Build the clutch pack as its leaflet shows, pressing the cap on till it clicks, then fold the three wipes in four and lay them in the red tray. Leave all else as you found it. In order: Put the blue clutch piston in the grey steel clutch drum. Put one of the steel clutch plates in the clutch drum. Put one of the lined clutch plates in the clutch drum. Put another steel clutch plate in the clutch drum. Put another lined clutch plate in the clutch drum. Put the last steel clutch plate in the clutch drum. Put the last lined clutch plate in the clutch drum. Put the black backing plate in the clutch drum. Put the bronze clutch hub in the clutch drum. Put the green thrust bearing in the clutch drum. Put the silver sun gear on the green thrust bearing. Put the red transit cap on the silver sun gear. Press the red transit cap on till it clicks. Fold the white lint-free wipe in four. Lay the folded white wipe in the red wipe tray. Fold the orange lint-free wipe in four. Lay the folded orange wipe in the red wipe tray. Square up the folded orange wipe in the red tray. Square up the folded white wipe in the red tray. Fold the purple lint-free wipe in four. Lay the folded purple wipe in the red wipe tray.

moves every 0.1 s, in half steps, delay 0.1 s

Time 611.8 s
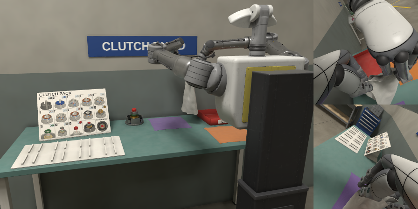C514 R557561638499600500402499481000t517541636i528556636m507557636r489547560e663501613 L552561660505598483405500470000t517458635i518444636m507452568r489453560e500515579

R505496511501494499500t502516495e489508503 L505492509510510502500t501485495
R503496506500496500500t502516495e491510503 L504494504507506502500t501485495
R501498504t502516495e490512504 L503496500504504502500t501485495
Rt502516495 L501496499t501485495
Rt502516495 Lt501485495
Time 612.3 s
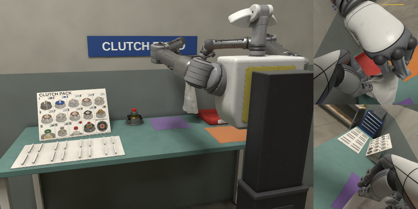C514 R558560641500600500403500477000t517541636i528556636m507556636r489547560e661503613 L553560662502599490403500477000t517458635i518444636m507452568r489453560e504515580

Rt502516495 Lt501485495
Rt502516495 Lt501485495
Rt502516495 Lt501485495
Rt502516495 Lt501485495
Rt502516495 Lt501485495
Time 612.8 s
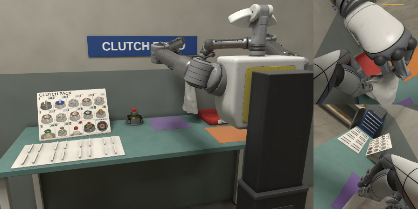C514 R558560641500600500403500477000t517541636i528556636m507556636r489547560e661503613 L553560662502599490403500477000t517458635i518444636m507452568r489453560e504515580

R500496497t502516495 L500498494t501485495
Rt502516495 Lt501485495
Rt502516495 Lt501485495
Rt502516495 Lt501485495
Rt502516495 Lt501485495
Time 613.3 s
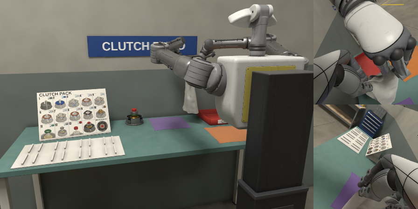C514 R558560641500600500403500477000t517541636i528556636m507556636r489547560e661503613 L552560662502599489403500477000t517458635i518444636m507452568r489453560e504515580

Rt502516495 Lt501485495
Rt502516495 Lt501485495
Rt502516495 Lt501485495
Rt502516495 Lt501485495
Rt502516495 Lt501485495
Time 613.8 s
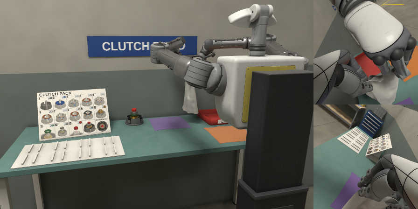C514 R558560641500600500403500477000t517541636i528556636m507556636r489547560e661503613 L552560662502599489403500477000t517458635i518444636m507452568r489453560e504515580

Rt502516495 Lt501485495
Rt502516495 Lt501485495
Rt502516495 Lt501485495
Rt502516495 Lt501485495 B500497500
Rt502516495 Lt501485495 B501488500
Rt502516495 Lt501485495 B502475500
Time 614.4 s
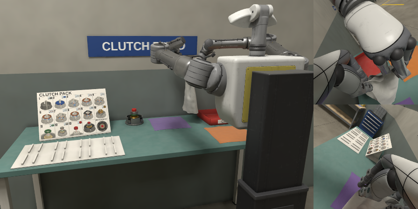C514 R558560642500600500403500477000t517541636i528556636m507556636r489547560e663503614 L553560662503599490403500477000t517458635i518444636m507452568r489453560e506515581

R511498500501498501500t502516495 Lt501485495 B503462500
Rt502516495 Lt501485495 B504451500
Rt502516495 Lt501485495 B505443500
Rt502516495 Lt501485495 B505438501
Rt502516495 Lt501485495 B505437501
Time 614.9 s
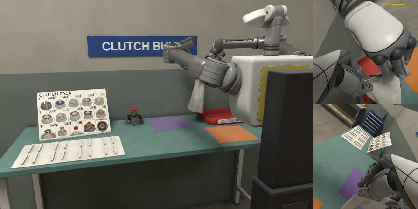C514 R579560648500600501403500476000t517541636i528556636m507556636r489547560e682503620 L573560669502599490403500477000t517458635i518444636m507452568r489453560e525515587

Rt502516495 Lt501485495 B505437501
R496498496t502516495 Lt501485495 B505441500
Rt502516495 Lt501485495 B504448500
Rt502516495 Lt501485495 B503458500
Rt502516495 Lt501485495 B502469500
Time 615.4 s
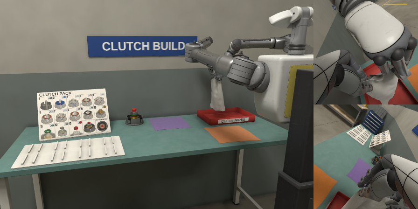C514 R611560659499600500403499476000t517541636i528556636m507556636r489547560e715503632 L606560680502599489403500476000t517458635i518444636m507452568r489453560e558515598

Rt502516495 Lt501485495 B502482500
R490498493t502516495 Lt501485495
Rt502516495 Lt501485495
Rt502516495 Lt501485495
Rt502516495 Lt501485495
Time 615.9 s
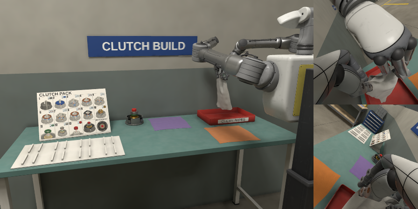C514 R615560661500600500403500476000t517541636i528556636m507556636r489547560e719503633 L610560682503599489403500476000t517458635i518444636m507452568r489453560e562515600

Rt502516495 Lt501485495
Rt502516495 Lt501485495
Rt502516495 Lt501485495
Rt502516495 Lt501485495
Rt502516495 Lt501485495
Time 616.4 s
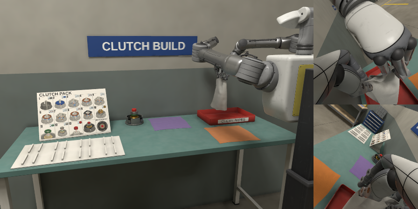C514 R616560661499600500403500476000t517541636i528556636m507556636r489547560e720503633 L611560682502599489403500476000t517458635i518444636m507452568r489453560e563515600

Rt502516495 Lt501485495
Rt502516495 Lt501485495
Rt502516495 Lt501485495
Rt502516495 Lt501485495
Rt502516495 Lt501485495
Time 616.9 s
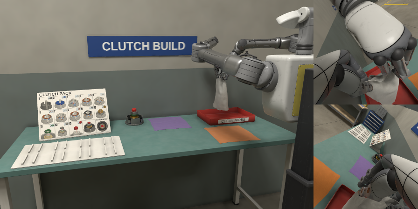C514 R616560661500600500403500476000t517541636i528556636m507556636r489547560e720503633 L611560682502599489403500476000t517458635i518444636m507452568r489453560e563515600

Rt502516495 Lt501485495
Rt502516495 Lt501485495
Rt502516495 Lt501485495
Rt502516495 Lt501485495
Rt502516495 Lt501485495
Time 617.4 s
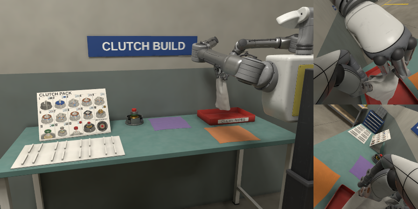C514 R616560661500600500403500476000t517541636i528556636m507556636r489547560e720503633 L611560682502599489403500476000t517458635i518444636m507452568r489453560e563515600

Rt502516495 Lt501485495
Rt502516495 Lt501485495
Rt502516495 Lt501485495
Rt502516495 Lt501485495
Rt502516495 Lt501485495
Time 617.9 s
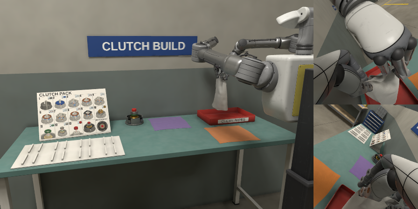C514 R616560661500600500403500476000t517541636i528556636m507556636r489547560e720503633 L611560682502599489403500476000t517458635i518444636m507452568r489453560e563515600

Rt502516495 Lt501485495
Rt502516495 Lt501485495
Rt502516495 Lt501485495
Rt502516495 Lt501485495
Rt502516495 Lt501485495
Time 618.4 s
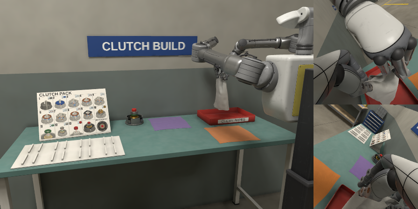C514 R616560661500600500403500476000t517541636i528556636m507556636r489547560e720503633 L611560682502599489403500476000t517458635i518444636m507452568r489453560e563515600

Rt502516495 Lt501485495
Rt502516495 Lt501485495
Rt502516495 Lt501485495
Rt502516495 Lt501485495
Rt502516495 Lt501485495
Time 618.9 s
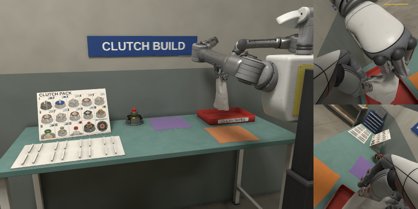C514 R616560661500600500403500476000t517541636i528556636m507556636r489547560e720503633 L611560682502599489403500476000t517458635i518444636m507452568r489453560e563515600

Rt502516495 Lt501485495
Rt502516495 Lt501485495
Rt502516495 Lt501485495
Rt502516495 Lt501485495
Rt502516495 Lt501485495
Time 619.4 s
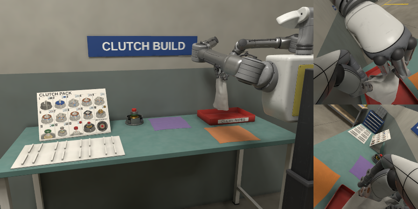C514 R616560661500600500403500476000t517541636i528556636m507556636r489547560e720503633 L611560682502599489403500476000t517458635i518444636m507452568r489453560e563515600

Rt502516495 Lt501485495
Rt502516495 Lt501485495
Rt502516495 Lt501485495
Rt502516495 Lt501485495
Rt502516495 Lt501485495
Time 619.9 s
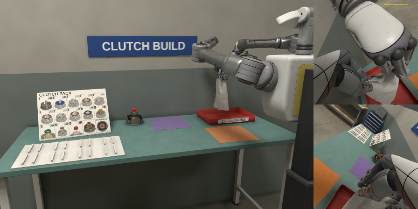C514 R616560661500600500403500476000t517541636i528556636m507556636r489547560e720503633 L611560682502599489403500476000t517458635i518444636m507452568r489453560e563515600

Rt502516495 Lt501485495
R504500499t502516495 L504500496t501485495
R507500499t502516495 L509500497t501485495
R514502500t502516495 L514502500t501485495
R520504500t502516495 L520502500t501485495
R527506502t502516495 L527506502t501485495
R532506505t502516495 L532508505t501485495
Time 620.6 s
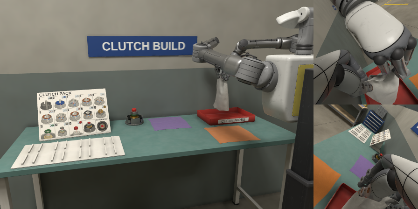C514 R618561661500600500403500476000t517541636i528556636m507556636r489547560e722504633 L613561682503599489403500476000t517458635i518444636m507452568r489453560e564515600

R537508506t502516495 L537508506t501485495
R538510505t502516495 L539508507t501485495
R539510507t502516495e524508499 L538508505t501485495
R538508505t502516495 L540510504t501485495
R538508505t502516495 L538510505t501485495
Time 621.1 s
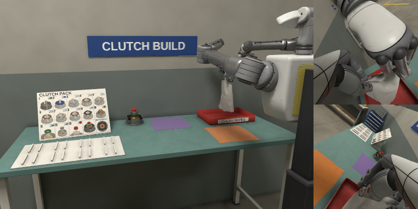C514 R628564664499600500403499476000t517541636i528556636m507556636r489547560e730506633 L623564685502599489403500476000t517458635i518444636m507452568r489453560e571517604

R538510505t502516495 L538510505t501485495
R538510508t502516495 L538508505t501485495
R538510508t502516495 L537508506t501485495
R538508505t502516495 L537510506t501485495e556506513
R538510505t502516495e518508496 L538512505t501485495e558506511
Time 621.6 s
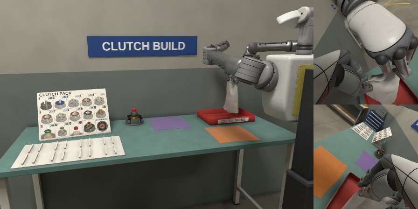C514 R638567666499600501403499476000t517541636i528556636m507556636r489547560e738508632 L633567688502599489403500476000t517458635i518444636m507452568r489453560e581519607

R537512506t502516495 L537510504t501485495
R534514506t502516495 L535514502t501485495
R530520505t502516495 L530520502t501485495
R524526502t502516495 L523528501t501485495
R513534499t502516495 L511532497t501485495
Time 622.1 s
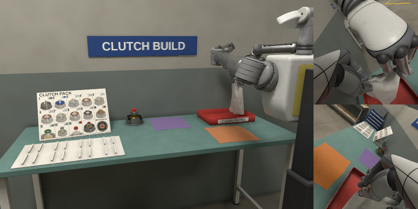C514 R648571668499600500403499476000t517541636i528556636m507556636r489547560e745510630 L643571690502599489403500476000t517458635i518444636m507452568r489453560e592521609

R500536497t502516495 L500534494t501485495
R483532494t502516495 L486532488t501485495
R472524491t502516495e474512511 L473526487t501485495
R465518486t502516495e469504511 L464518485t501485495
R462512486t502516495 L461512482t501485495
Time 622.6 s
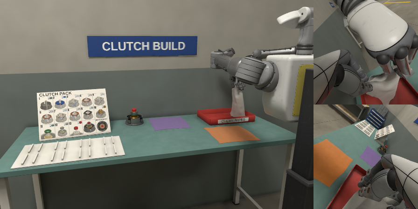C514 R646581668500600500403500476000t517541636i528556636m507556636r489547560e743514632 L641581690502599489403500476000t517458635i518444636m507452568r489453560e588527609

R461508488t502516495 L461508482t501485495e469502494
R461510488t502516495 L459508484t501485495
R462508486t502516495 L459508486t501485495
R462508486t502516495 L461508485t501485495
R459506486t502516495 L461506485t501485495
